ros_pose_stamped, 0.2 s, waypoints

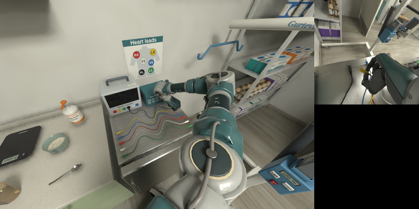R 334 -584 902, 14 -18 -97, -94 -34 -7, 0, tips 18 35 106, 19 55 108, 7 45 63, -10 41 57, -22 41 52. Base. Head -53 44. Camera 101 -72 1476, 43 -57 -70, -80 -60 0
pose: {position: {x: 0.3340, y: -0.5845, z: 0.9016}, orientation: {x: 0.812, y: -0.572, z: 0.109, w: 0.034}}
gripper: {position: 0.0000}
thumb: {thumb_x: 0.0183, thumb_y: 0.0355, thumb_z: 0.1057}
index: {index_x: 0.0191, index_y: 0.0548, index_z: 0.1079}
middle: {middle_x: 0.0066, middle_y: 0.0445, middle_z: 0.0630}
ring: {ring_x: -0.0103, ring_y: 0.0410, ring_z: 0.0570}
little: {little_x: -0.0217, little_y: 0.0412, little_z: 0.0518}
base: {forward: 0.0000, left: 0.0000, turn_left: 0.000}
head: {pan: -0.924, tilt: 0.772}

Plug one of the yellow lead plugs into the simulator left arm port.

pose: {position: {x: 0.3513, y: -0.5631, z: 0.9067}, orientation: {x: 0.850, y: -0.513, z: 0.119, w: -0.003}}
thumb: {thumb_x: 0.0197, thumb_y: 0.0537, thumb_z: 0.0940}
index: {index_x: 0.0228, index_y: 0.0360, index_z: 0.0939}
middle: {middle_x: 0.0066, middle_y: 0.0446, middle_z: 0.0628}
ring: {ring_x: -0.0105, ring_y: 0.0412, ring_z: 0.0569}
little: {little_x: -0.0216, little_y: 0.0420, little_z: 0.0509}
base: {forward: 0.0001, left: 0.0000, turn_left: 0.000}
